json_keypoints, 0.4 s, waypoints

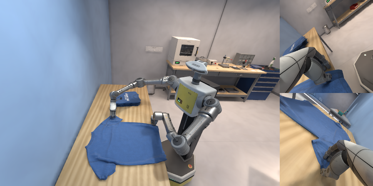R 676 -411 17, 0 0 -100, 37 93 0, 31, tips 15 28 134, 25 75 135, 6 75 135, -11 75 131. L 325 -124 17, 0 0 -100, 38 93 0, 16, tips 16 -33 134, 25 -64 136, 6 -67 135, -11 -67 131. Base. Camera 957 674 963, -41 -76 -50, -90 43 7
{"right": {"points": [676.1, -411.8, 136.8, 666.6, -435.0, 16.7, 685.7, -387.6, 16.9], "thumb": [14.8, 27.7, 134.1], "index": [25.3, 75.1, 135.4], "middle": [6.3, 75.0, 134.8], "ring": [-11.3, 74.9, 131.0]}, "left": {"points": [324.3, -123.8, 136.8, 331.5, -107.0, 16.8, 317.9, -140.3, 16.7], "thumb": [15.7, -33.3, 134.5], "index": [24.9, -64.3, 135.7], "middle": [6.4, -66.9, 135.0], "ring": [-11.3, -67.0, 131.2]}, "base": [0.0, 0.0, 0.000]}

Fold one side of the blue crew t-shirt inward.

{"right": {"points": [677.4, -408.7, 134.4, 669.8, -426.9, 14.4, 684.5, -390.4, 14.4], "thumb": [15.9, 32.5, 134.1], "index": [25.3, 67.4, 135.4], "middle": [6.3, 68.4, 134.8], "ring": [-11.3, 68.2, 131.0]}, "left": {"points": [325.3, -121.6, 135.0, 329.2, -112.0, 15.0, 321.4, -131.2, 15.0], "thumb": [17.1, -41.3, 134.1], "index": [24.9, -54.1, 135.4], "middle": [6.4, -59.7, 135.6], "ring": [-11.3, -58.7, 131.2]}, "base": [0.1, -0.1, 0.000]}
